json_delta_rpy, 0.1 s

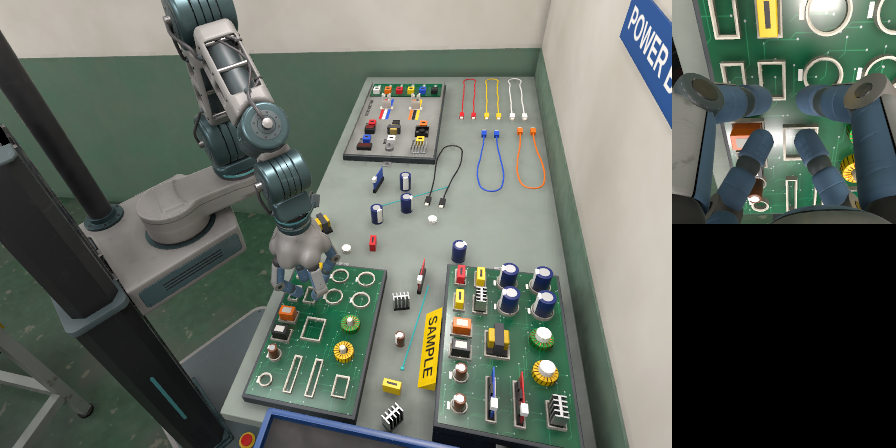R 172 -315 885, 0 -1 -100, -20 -98 1, 33, tips 0 -26 158, 26 0 158, 0 26 158, -26 0 157. Base. Camera -81 -801 1531, 42 60 -68, 75 -65 -12

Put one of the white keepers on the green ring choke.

{"arm": {"position": {"x": 25.3, "y": 11.6, "z": 0.0}, "rotation": {"roll": -0.1, "pitch": 0.1, "yaw": -0.4}}}
